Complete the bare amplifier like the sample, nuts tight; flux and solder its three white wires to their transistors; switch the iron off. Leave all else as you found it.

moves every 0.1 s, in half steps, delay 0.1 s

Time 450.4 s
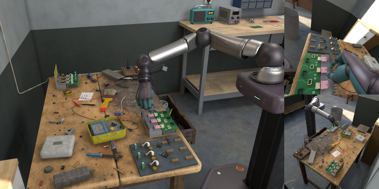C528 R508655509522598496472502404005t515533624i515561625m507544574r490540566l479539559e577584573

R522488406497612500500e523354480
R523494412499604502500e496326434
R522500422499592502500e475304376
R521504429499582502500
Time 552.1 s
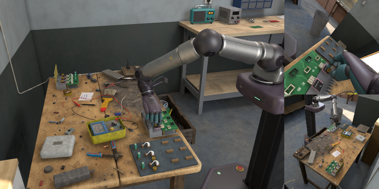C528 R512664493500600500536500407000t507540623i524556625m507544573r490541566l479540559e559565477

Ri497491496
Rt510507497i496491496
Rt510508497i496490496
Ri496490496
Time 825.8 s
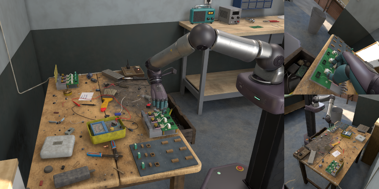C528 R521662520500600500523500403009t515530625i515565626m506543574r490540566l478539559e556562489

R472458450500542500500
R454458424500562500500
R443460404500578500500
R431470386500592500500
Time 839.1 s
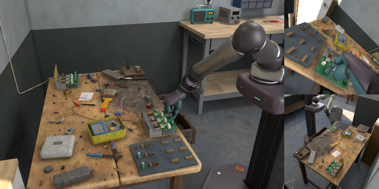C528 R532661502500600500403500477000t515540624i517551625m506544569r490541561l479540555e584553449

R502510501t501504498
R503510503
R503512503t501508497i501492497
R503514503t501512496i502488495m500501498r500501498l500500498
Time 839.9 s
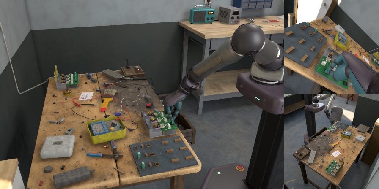C528 R532662502500600500403500477000t515540624i518550625m507544566r490542558l478541553e583554449

Rm500501498r500501498l500501498
hold
hold
R503506503
R502494501
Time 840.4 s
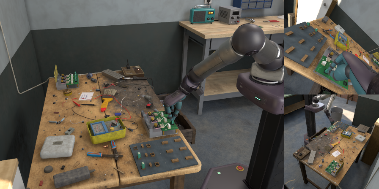C528 R532662502500600500403499477000t515541624i518550625m507545563r490543556l478542551e583554450

R502492501
hold
hold
hold
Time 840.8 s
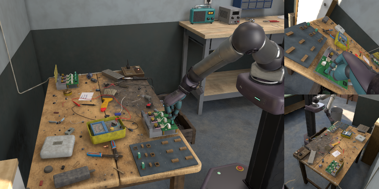C528 R532661502500600500403500477000t515541624i518550625m507545563r490543556l478542551e584553450

hold
hold
R502496501
R502492501t501506498i500494498m500499502r500499502l501499502
R495484496t500496500i498505500m500499506r500499504e510492495
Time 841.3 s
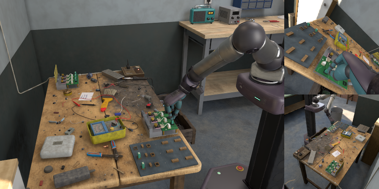C528 R532661502500600500403500477000t515541624i518551625m507545563r490543556l478542551e584553450

R489478488t500490500i498512500m500497509r500497507l501498507
R475472468t500490501i498512500m500499508r500498507l500499504
R459468449m500500502r500499505
R442466427500498500500t500497500m500501502l500500502e543468489
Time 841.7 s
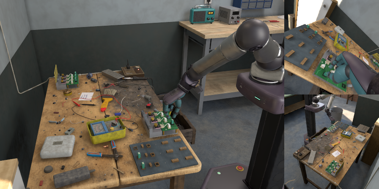C528 R530658499500600500403500477005t515532624i516562625m507543572r490540564l478540556e586551449

R426468408r500500502e540472490
R415474396m500500502e533482489
R409482388500498500500l500500501e522492490
R409492385
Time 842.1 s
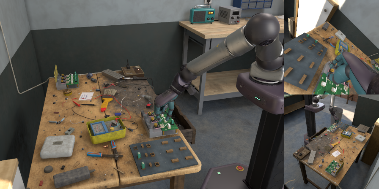C528 R517653483501600500403501476008t515530624i515564626m507543574r490540566l478540558e593545447

R407500384
R409510385500498503500l501499501
R410520389e479542487
R421530401499498502500e475554484
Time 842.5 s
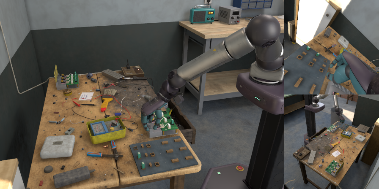C528 R504654467501600500403501475008t515530624i515564626m507543574r490540566l479539559e592547447

R432536416
R450538436
R465536457
R481530476
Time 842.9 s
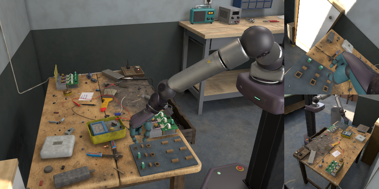C528 R493660453501600500403501475008t515530624i515564626m507543574r490540566l479539560e588556444

R492522491
hold
hold
hold
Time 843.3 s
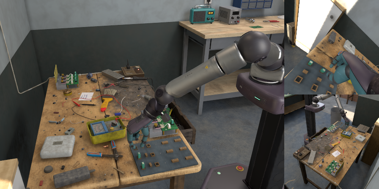C528 R492663451500600500403500475008t515530624i515564626m507543574r490540566l479539560e587559444

hold
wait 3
R503504497
R502512494
R505522488500498500500
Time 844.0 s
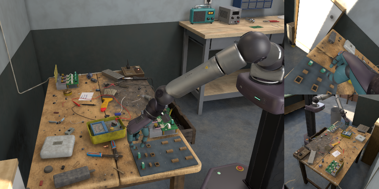C528 R492663451500600500403500475008t515530624i515564626m507543574r490540566l479539560e587559444

R506532484
R506534487
R505532491
R503524497
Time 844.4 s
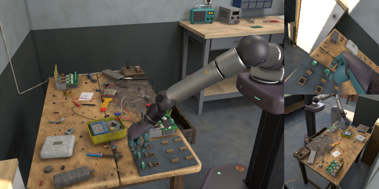C528 R492668449500600500403500474008t515530624i515564626m507543574r490540566l479539560e586562443

R503516500
R502508501
hold
hold
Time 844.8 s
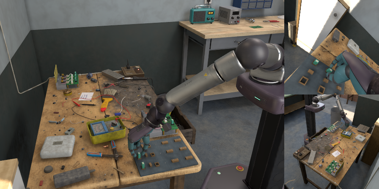C528 R493671448500600500403500474008t515530624i515564626m507543574r490540566l479539560e585564443

hold
Rt500504500i500494500
R502498501
Rt500504500i501494500
Rt500504500i501494500
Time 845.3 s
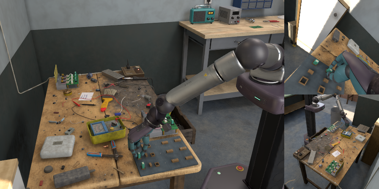C528 R493671448500600500403500474002t515534624i516558626m507543574r490540566l479539560e585564443

Rt500504500i501494500
Rt500501500i500497499
Rt501504499i501494498r500501499l500500499
Rt501509497i501491496m500500497r500500497l500500497
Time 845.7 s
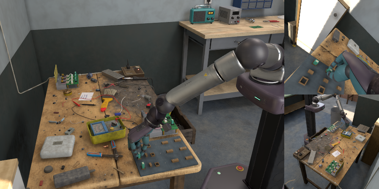C528 R493671448500600500403500474000t515535625i516555626m507543574r490540566l479539559e585564443

Rt501511496i502490496
Rt501511496i502489496m500500497r500500497l501500497
Rm500500497r500500497
Rt501510497m500500497r500500497l501501498
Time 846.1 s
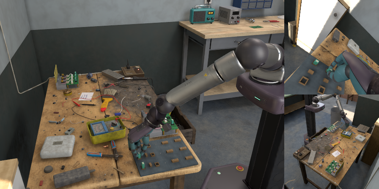C528 R493671448500600500403500474000t515536624i516555626m507543571r490540563l479539556e585564443

Rm500500497r500500497l500500498
hold
Rm500500497r500501497l500500498
R502496501
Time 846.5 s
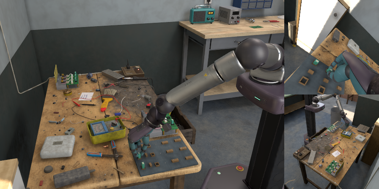C528 R493671448500600500403500474000t515536624i516555626m507543567r490540559l479539553e585564443

R502494501m500500497l500501498
R502482501m500501498r500501498
R500468503
R503448508e516468503
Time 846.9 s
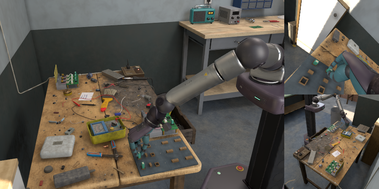C528 R493669448500600500403500474000t515536624i516555626m507544564r490541557l478540552e586563443

R509430518t502510497m500501499r499502499l500501499e523456504
R520420535500502500500
R532418558
R546428581499504502500
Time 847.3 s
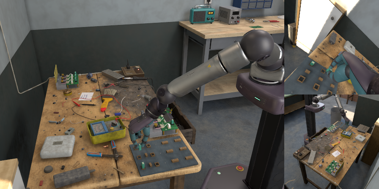C528 R494660451500600500403500474000t515536624i516555626m507545563r490543556l478541551e588557443

R558442605
R566458620499504502500e516450521
R573470630500504503500
R576482633500506503500
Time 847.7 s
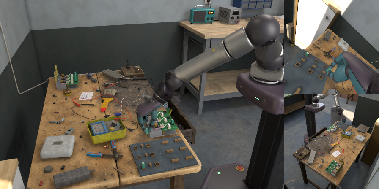C528 R504651469499600500403499476000t515536624i516555626m507545563r490543556l478541551e593545448

R576490636
R576500636499506502500e477494520
R576508636499504502500e465508523
R573518633499506502500e454520524
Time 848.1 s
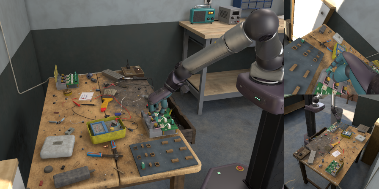C528 R514650487498600499402498479000t515536624i516555626m507545563r490543556l478541551e592543450

R571524629e441530529
R565532618500504503500
R556538601500504503500
R543542576
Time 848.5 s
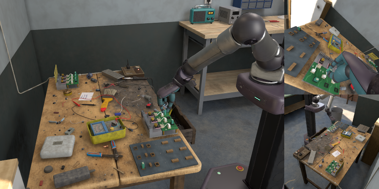C528 R524654506497600499402497481000t515536624i516555626m507545563r490543556l478541551e584547454

R530542552
R518538531
R510530516
hold
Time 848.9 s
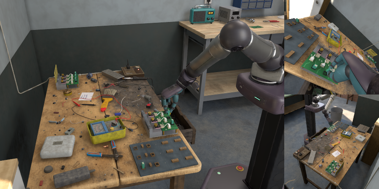C528 R529660514496600499402496482000t515536624i516555626m507545563r490543556l478541551e576553458

R503510503
R502504501
hold
hold
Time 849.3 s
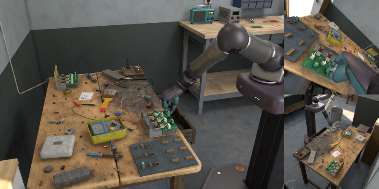C528 R529662515496600499402496482000t515536624i516555626m507545563r490543556l478541551e574555458

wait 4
R502502501499500502500
R503506500499500504500
R503510500
R504510501
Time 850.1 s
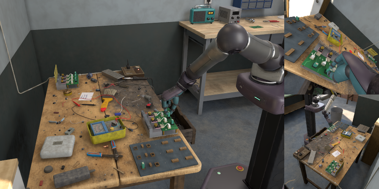C528 R529663515495600499402495482000t515536624i516555626m507545563r490543556l478541551e573556458

R503510503
R502510501
R502508501
R500508500
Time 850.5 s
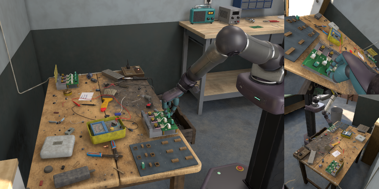C528 R529664515494600499402494482000t515536624i516555626m507545563r490543556l478541551e573558458

Re497512497
hold
hold
hold
